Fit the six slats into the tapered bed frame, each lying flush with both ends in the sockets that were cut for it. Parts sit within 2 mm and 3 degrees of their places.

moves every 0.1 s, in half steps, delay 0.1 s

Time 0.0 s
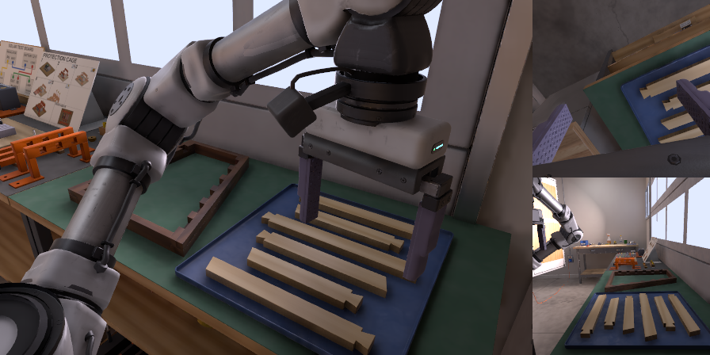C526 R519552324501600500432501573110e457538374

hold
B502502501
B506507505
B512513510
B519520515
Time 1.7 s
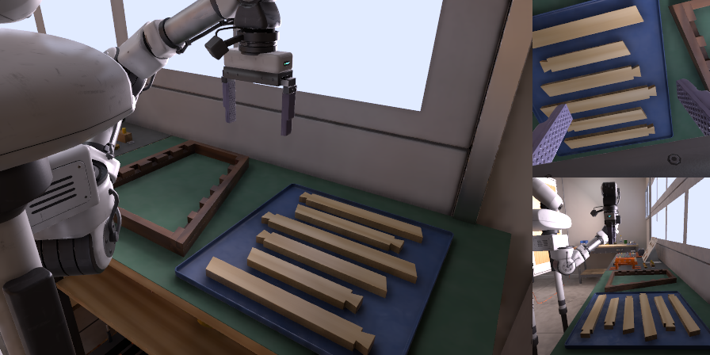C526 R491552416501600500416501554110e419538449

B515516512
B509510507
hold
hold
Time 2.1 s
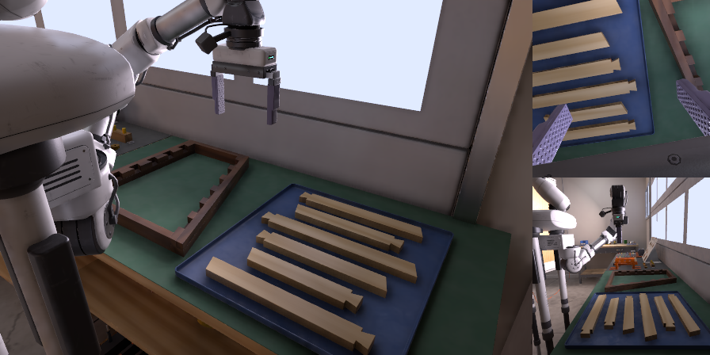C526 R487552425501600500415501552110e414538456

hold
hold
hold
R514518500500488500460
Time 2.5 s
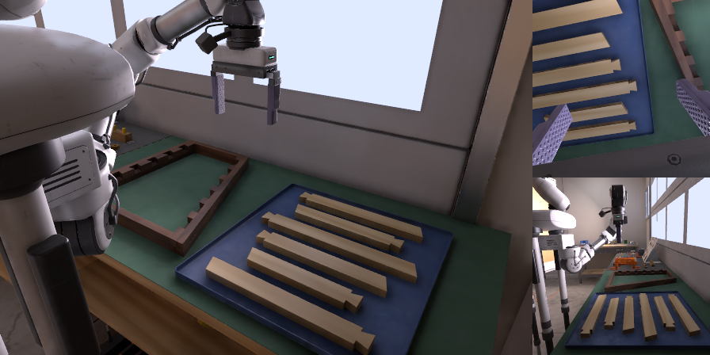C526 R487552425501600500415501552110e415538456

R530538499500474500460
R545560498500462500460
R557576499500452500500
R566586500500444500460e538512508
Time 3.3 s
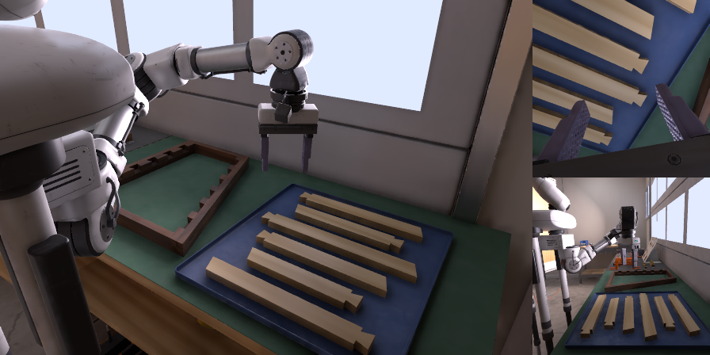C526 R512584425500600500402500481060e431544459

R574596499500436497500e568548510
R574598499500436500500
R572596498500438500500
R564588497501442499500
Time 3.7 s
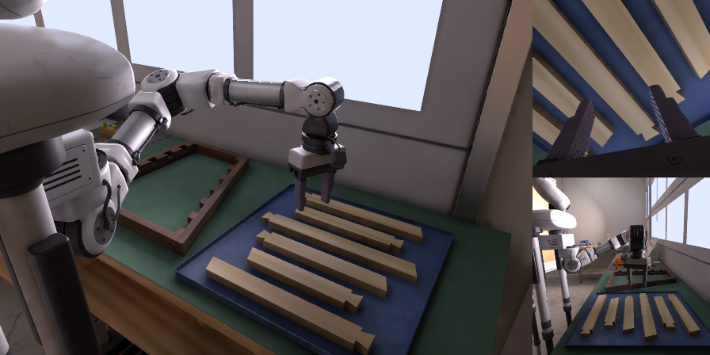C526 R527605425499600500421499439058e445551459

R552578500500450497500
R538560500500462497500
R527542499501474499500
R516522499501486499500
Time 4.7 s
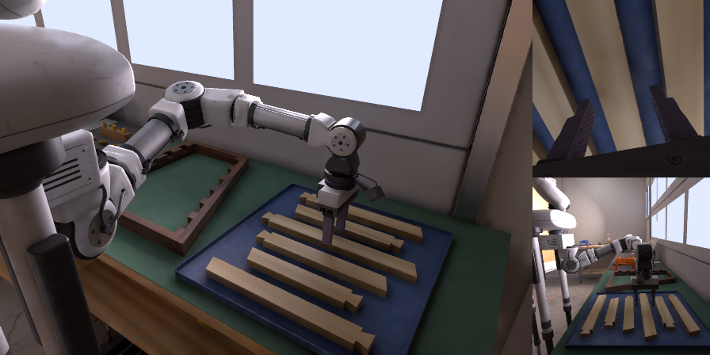C526 R537619425500600500444501417058e453556458

R503520509
R503528503
R500528500
R499522499
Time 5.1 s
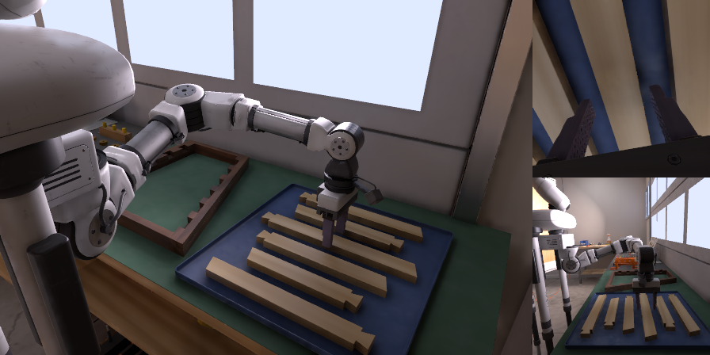C526 R537624427501600500444500417058e454559459

R500512500
hold
hold
R500498500500500500470
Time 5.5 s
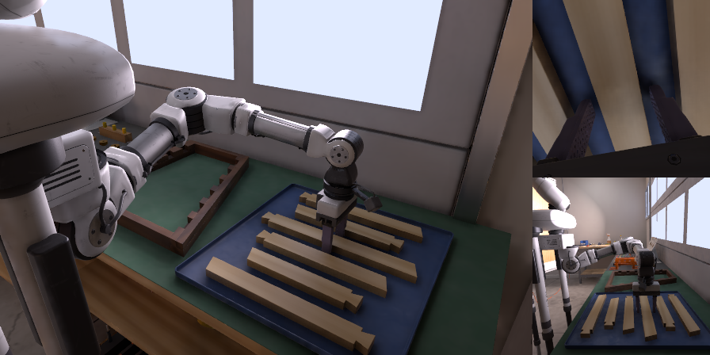C526 R537626427501600500444500417058e454560459

R500500500
hold
hold
hold
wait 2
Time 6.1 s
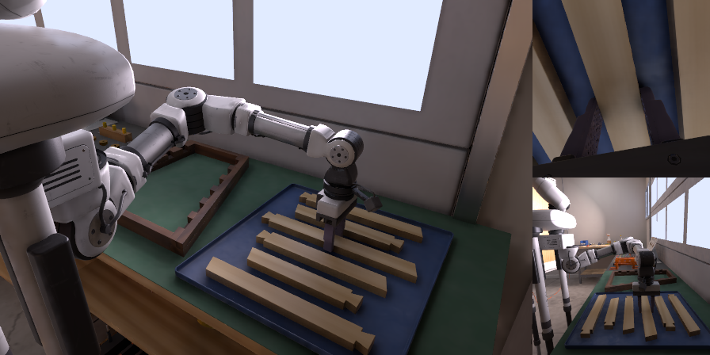C526 R537626427501600500444500417039e454560459

hold
R500478500
R499452501
R494422503
R486404505
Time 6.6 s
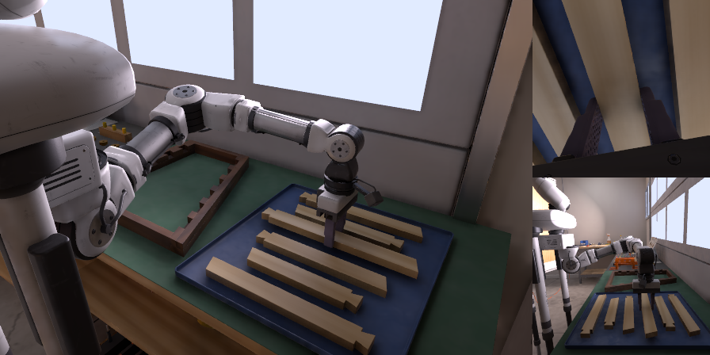C526 R537619427501600500444500417039e452555458

R466398510e463478505
R442404517e444490514
R417422526e422486516
R402440530
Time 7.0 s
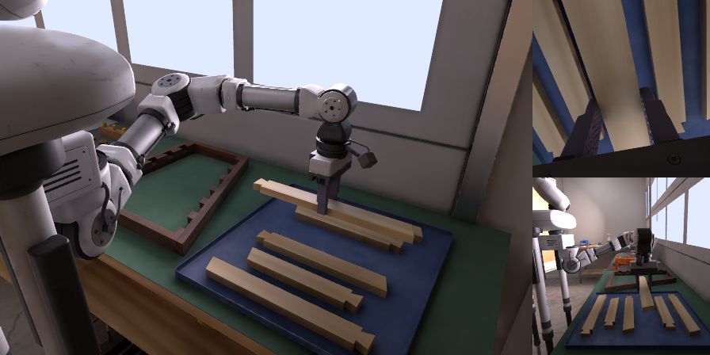C526 R528599430501600500444501417039e441551460

R389462531
R385476532
R382488535
R382492535e373504494
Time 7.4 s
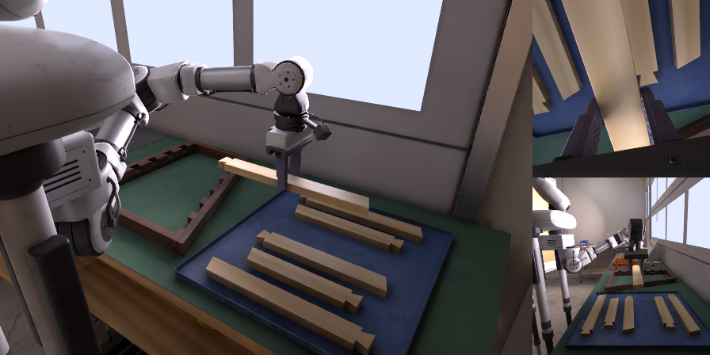C526 R504591436501600500444501417039e416550462

R380496534e372506484
R382496532
R382498532
R382500535e379526460
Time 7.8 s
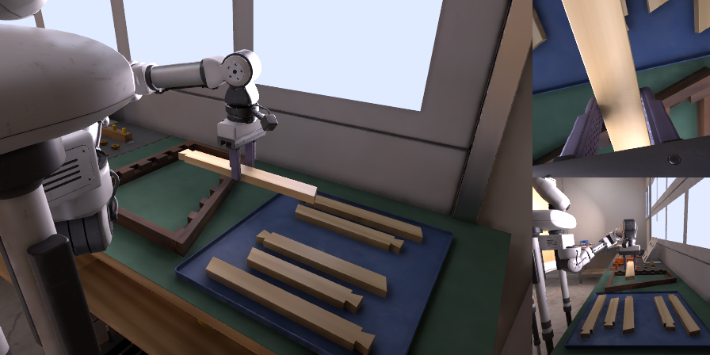C526 R479590443501600500444501417039e389554458

R380502534e372500435
R380502534e377500423
R382500532e386498412
R383502534e395502407
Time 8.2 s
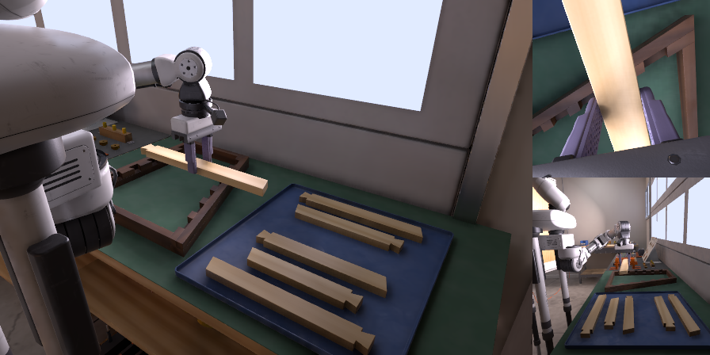C526 R453590450501600500444500417039e363555442

R383502534e408496400
R385502532e422506406
R395502528e439498409
R409504526e455500424
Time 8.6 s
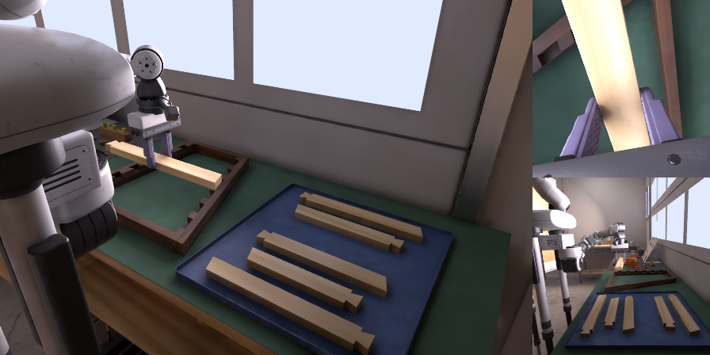C526 R429591457501600500444500417039e346555422

R432502521e472506450
R454502513e483500464
R476500506e492492477
hold
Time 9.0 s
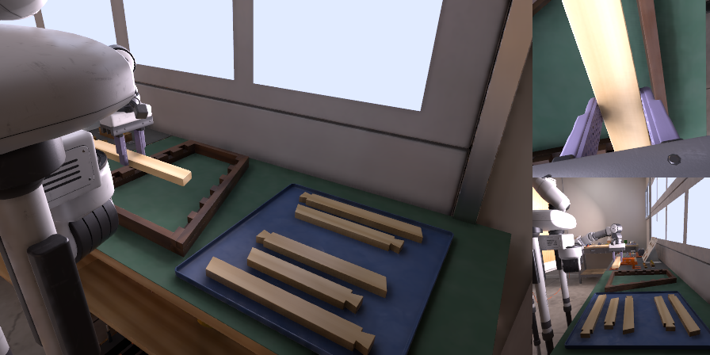C526 R415592461500600500444500417039e342555413

hold
hold
hold
hold
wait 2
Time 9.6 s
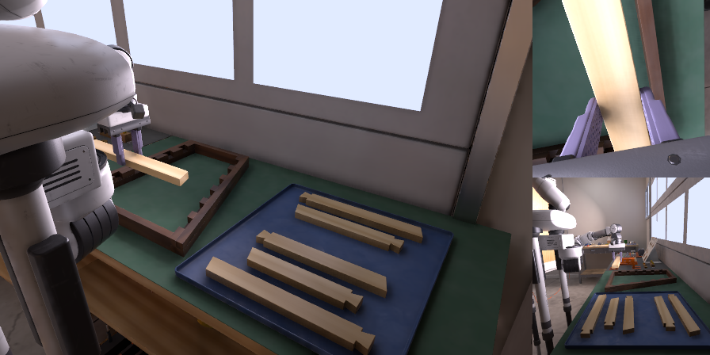C526 R415591461500600500444500417039e342555413

R502520496499500501500
R502542493494500503500
R500562492493500504500
R499574490493500504500
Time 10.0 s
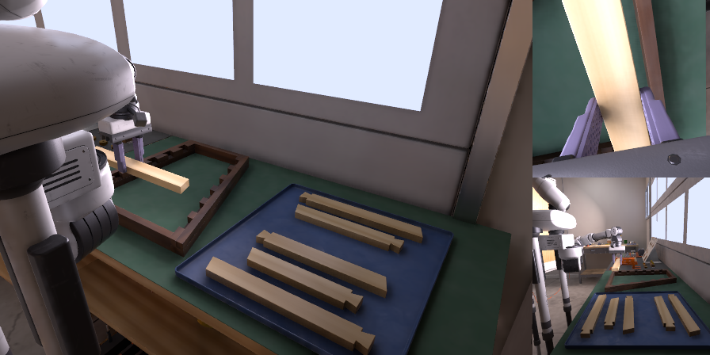C526 R415600459498600497444497417039e341558414

R497580491494500506500
R500578494494500506500
R500562497
R500542500497500500500
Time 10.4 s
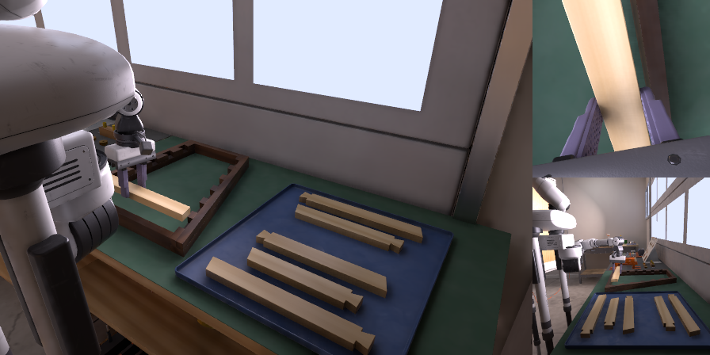C526 R415616458495600493444491417039e341564417

R500522500
R500508500500500500500
R500502503
R500504506
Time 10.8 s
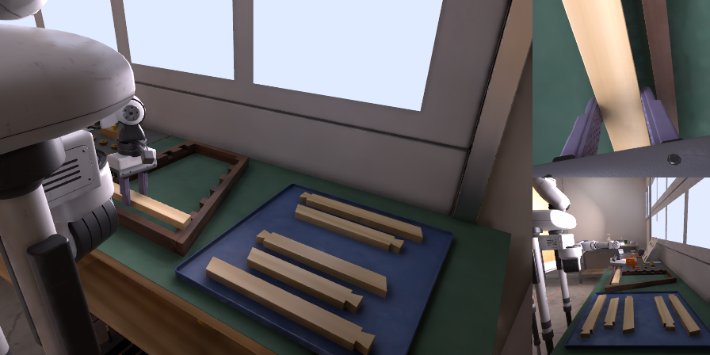C526 R415619458495600492444491417039e341566417

R503504511
R505504514
R505506511503500497500
R504508504507500496500
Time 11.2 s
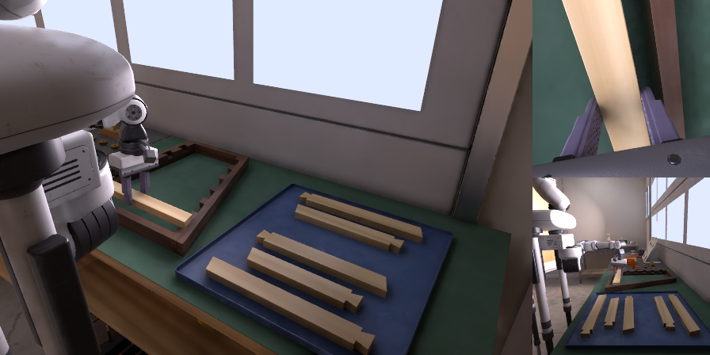C526 R415620461495600492444491417039e341566419

R503510500512500492500
R501512499513500490500
R501512499509500495500
R500512500504500499519
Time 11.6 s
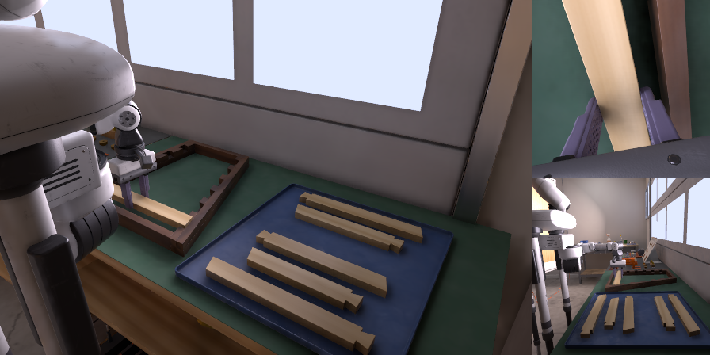C526 R415622460500600500444500417039e339570414

hold
R501504499
R501504499
hold
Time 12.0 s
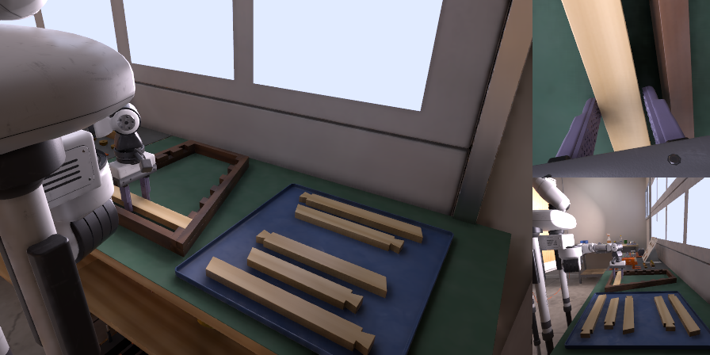C526 R415623460500600501444501417058e338570414

hold
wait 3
R499478501
R504454499
R523438486e514456509
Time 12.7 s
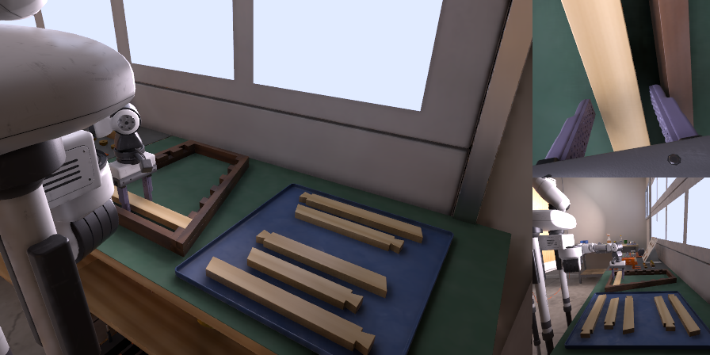C526 R415620460500600501444501417058e339568414

R547436471
R573450455
R589468443
R598482437
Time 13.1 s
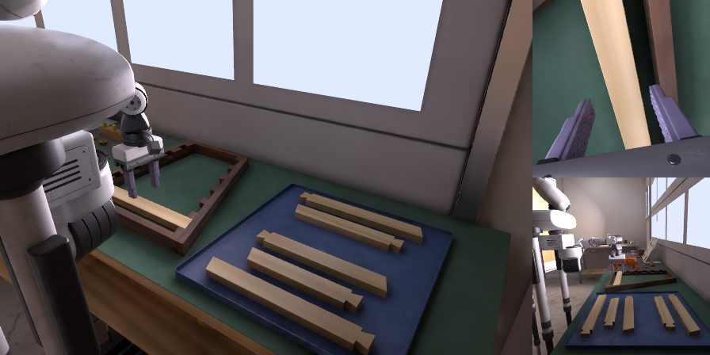C526 R428609453500600501444501417058e346557422

R602488436499500499500
R601492435e576474583
R598496432e586482584
R597500427e600496590
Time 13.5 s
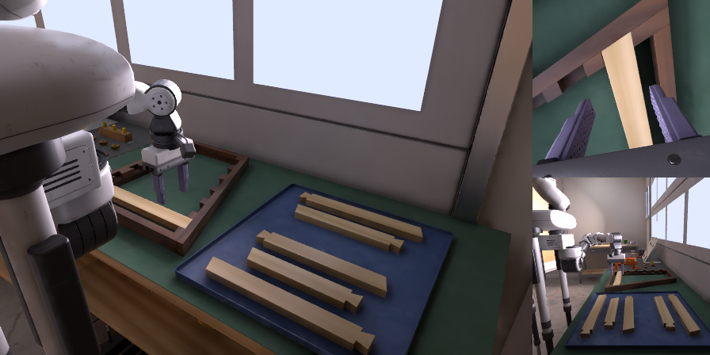C526 R449606439500600500444500417058e362550439

R595500423e614498588
R590500420e625506582
R587502417e637514577
R583506413e643502557
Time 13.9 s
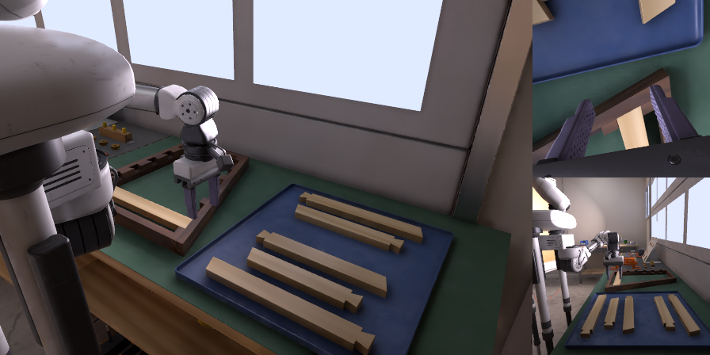C526 R469606423500600500444500417058e389551456

R580508410e652502543
R577508407e656508531
R576512409e658512515
R576518409e656510498
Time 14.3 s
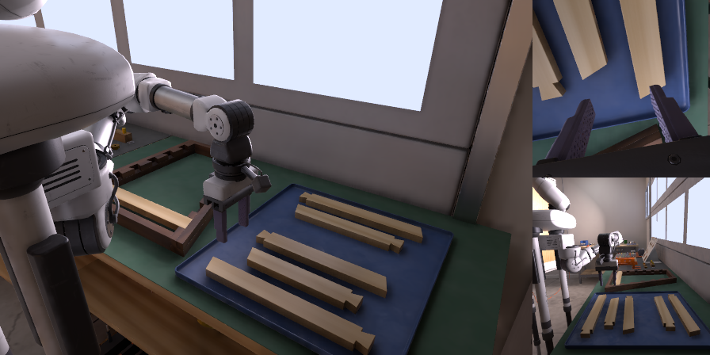C526 R486608403500600500444500417058e423551463

R572524410e652522488
R563534421e628518478
R554540438e600510471
R539538457
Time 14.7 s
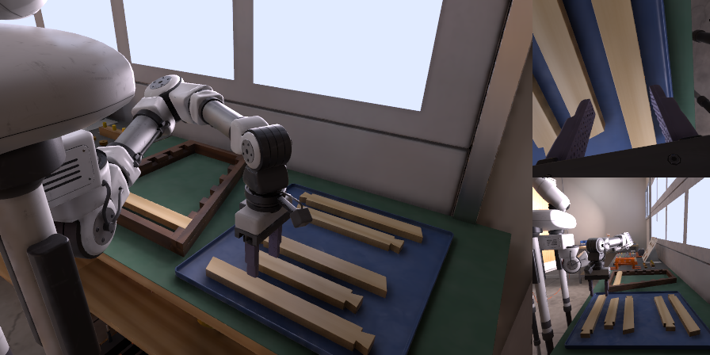C526 R501614386500600500444500417058e451554458

R525532474
R512518489
hold
hold
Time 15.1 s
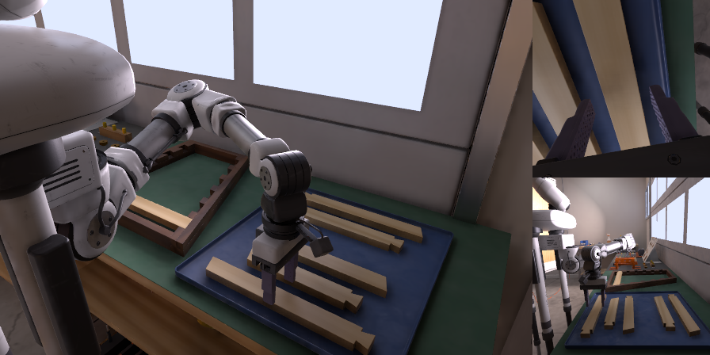C526 R505619381500600500444500417058e457555456

hold
hold
R500520500
R499538501
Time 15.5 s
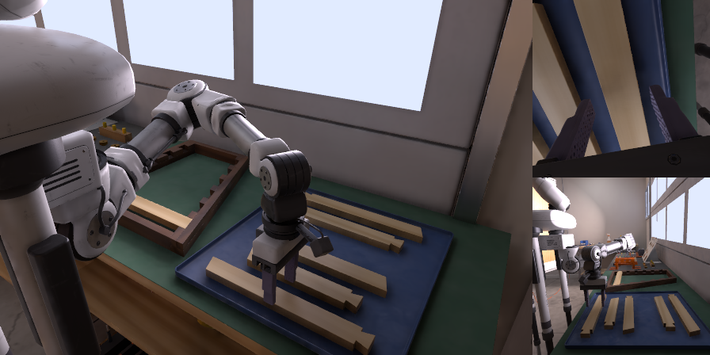C526 R505619381501600500444500417058e457556456

R499538501
R500524500
R500510500
hold
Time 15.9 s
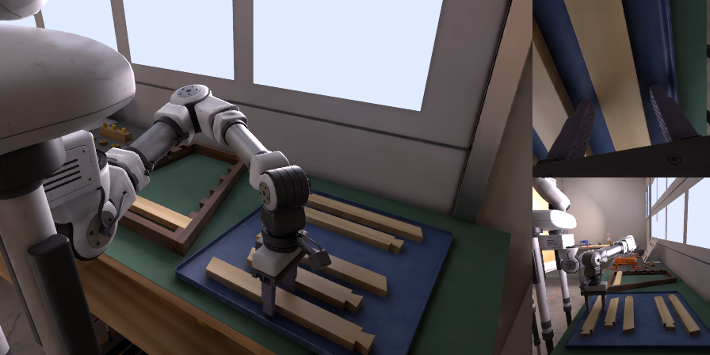C526 R505626381500600500444500417058e458558457

R500500500
R500500500500500500469
R500502500
hold
hold
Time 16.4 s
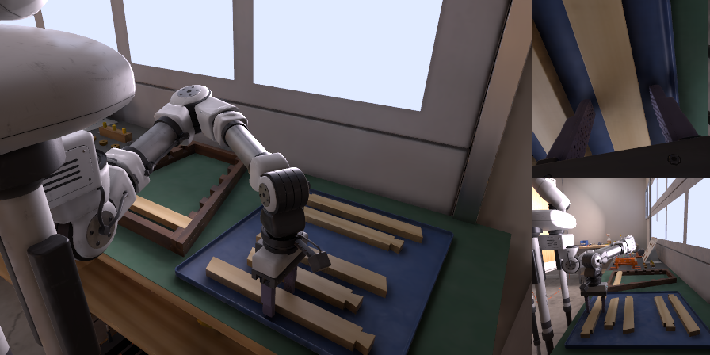C526 R505626381500600500444500417047e458558457

hold
hold
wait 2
R500476500
R500452503500498500500
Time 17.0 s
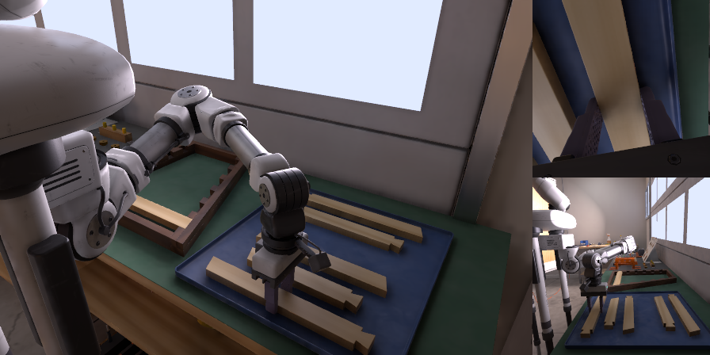C526 R505626381500600500444500417039e457557456

R498432516500488500500
R495424532500476500500
R490434556500458500500e435476515
R488450575500442500500e431510527
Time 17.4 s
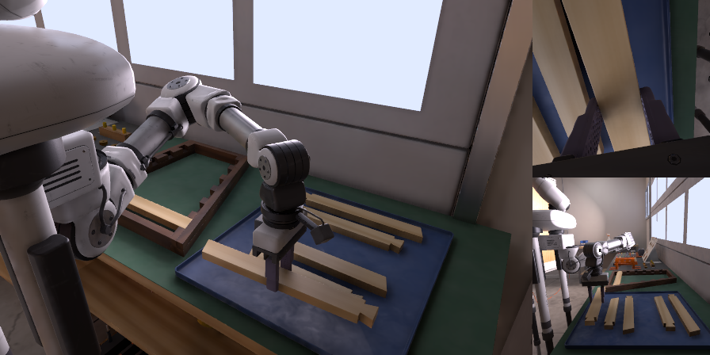C526 R504612386501600500455500411039e448551458

R488466586500434500500e424518528
R486476590500432500500e418502518
R484484593501432501500
R484488593501434501500
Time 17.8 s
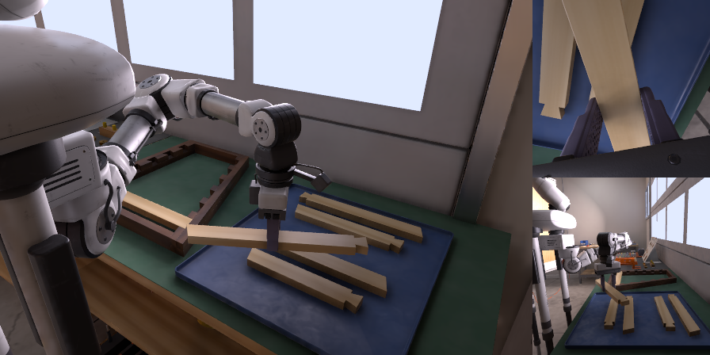C526 R501605404501600499503499400039e430553463

R479492591500434500500
R474494591500434500500
R464496587501434501500
R457496582501434501500
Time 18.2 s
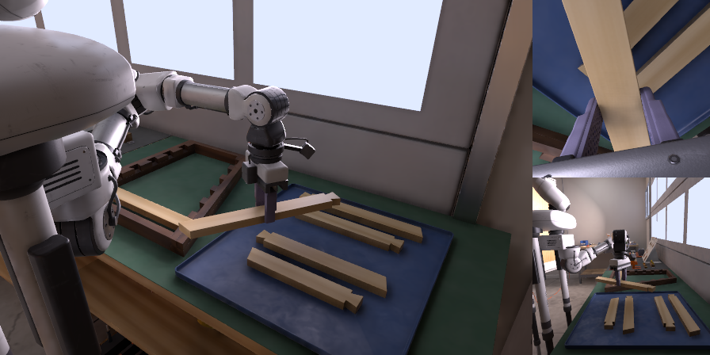C526 R496603424501600499551499414039e412550462

R446496576500434500500
R439496572500434500500
R433498566501434499500e414502477
R429498562501434501500e417530485
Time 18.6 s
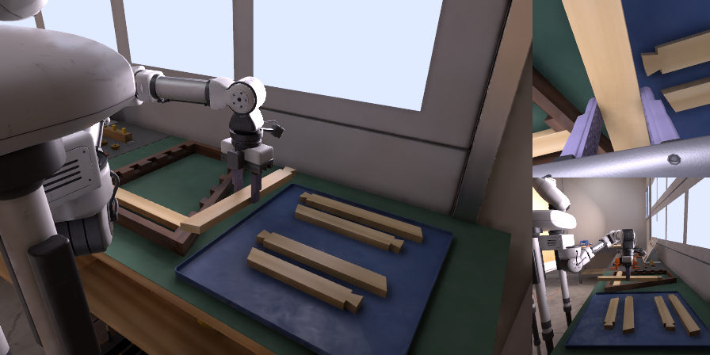C526 R484603441501600500586499449039e393549457

R424500556501434501500e419528478
R421500553500434500500e419510464
R420500549500434500500e416496453
R417500546500434500500e422494447
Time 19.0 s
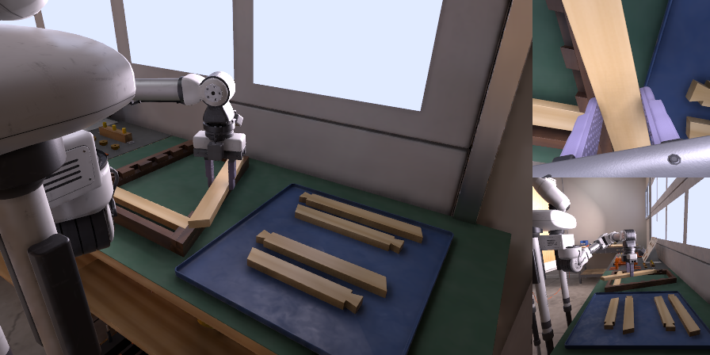C526 R467603452501600500600499497039e375553450

R417502543501434501500e428494444
R414500540501434501500
R414500537500434500500
R414502535500436500500
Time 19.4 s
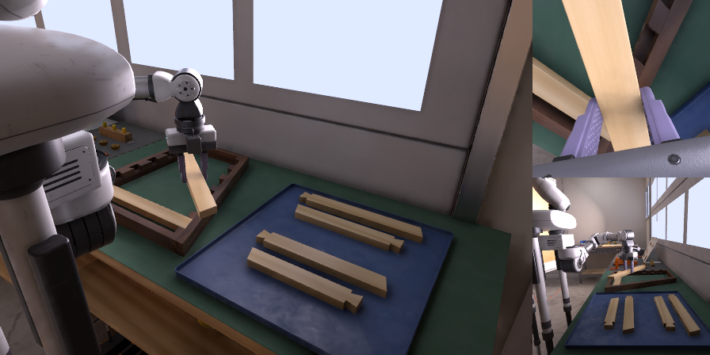C526 R449603461501600501589499545039e360552437

R421502531499442501500
R431502527499450501500
R447502520501462501500
R464500512501474501500
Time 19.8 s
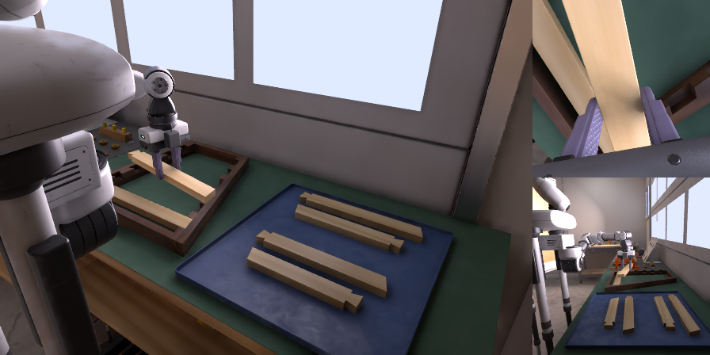C526 R433604468501600500563500577039e352550427

R481500507500486500500
hold
hold
R501498499
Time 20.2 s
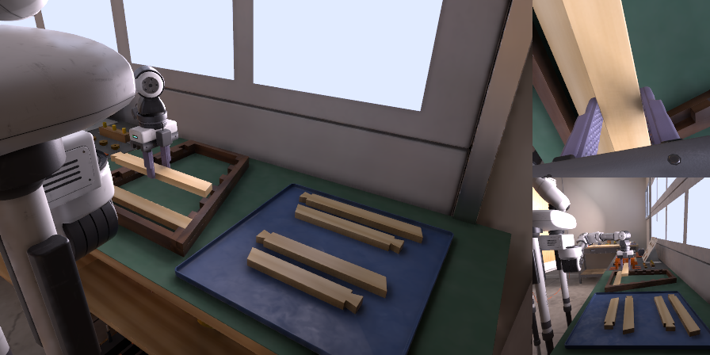C526 R429604469501600500556499583039e351550425

hold
hold
R484508512497500503500
R468522522493500504500
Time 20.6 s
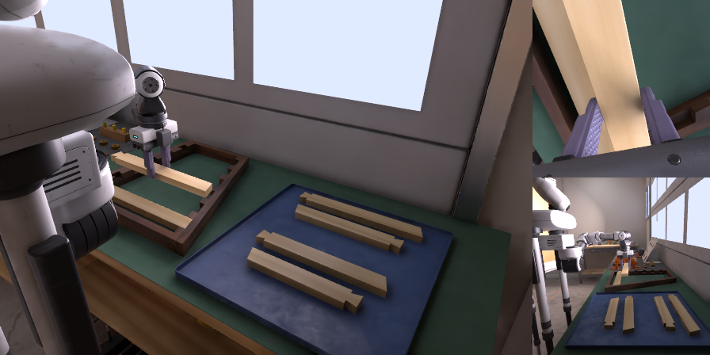C526 R429604469500600500556500583039e351550425

R465544525490500507500
R470560520488500508500
R481556512493500507500e501528518
R493542504e497526511
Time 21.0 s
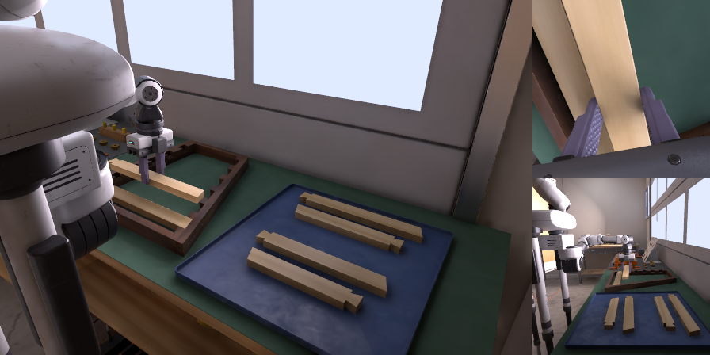C526 R422614474495600492556509582039e350555428

R500524500e498512504
R500510500
R500502503
R500502506
